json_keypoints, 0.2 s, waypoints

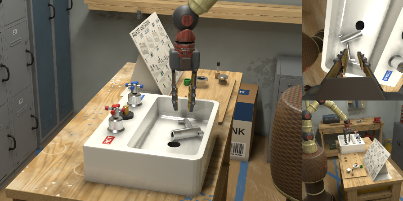R 373 375 991, -4 3 -100, 75 66 -1, 34. Base. Camera -469 1630 1606, 57 -73 -37, -79 -62 2
{"arm": {"points": [377.8, 370.7, 1111.0, 352.4, 356.8, 991.5, 393.3, 392.3, 990.9]}, "base": [0.0, 0.0, 0.000]}

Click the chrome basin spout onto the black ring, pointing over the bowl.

{"arm": {"points": [369.4, 356.5, 1089.3, 345.2, 340.3, 969.8, 382.8, 379.3, 969.1]}, "base": [-0.1, 0.2, 0.000]}
